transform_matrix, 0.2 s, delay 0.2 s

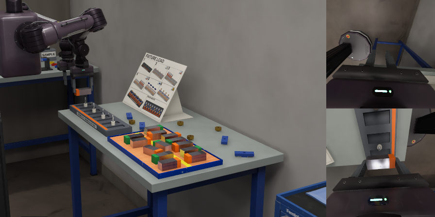R 393 103 96, 0 0 -100, -100 0 0, 79. L 395 320 88, 0 0 -100, 100 0 0, 29. Base. Camera -495 -2339 744, 47 84 -28, 87 -49 0
right matrix: -0.001 -1.000 0.001 0.393 -1.000 0.001 -0.002 0.103 0.002 -0.001 -1.000 0.096; gripper: 0.079
left matrix: -0.002 1.000 -0.001 0.395 1.000 0.002 -0.004 0.320 -0.004 -0.001 -1.000 0.088; gripper: 0.029
base: 0.000 0.000 0.000

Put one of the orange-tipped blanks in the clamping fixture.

right matrix: -0.001 -1.000 -0.015 0.393 -0.999 0.000 0.046 0.104 -0.046 0.015 -0.999 0.070; gripper: 0.069
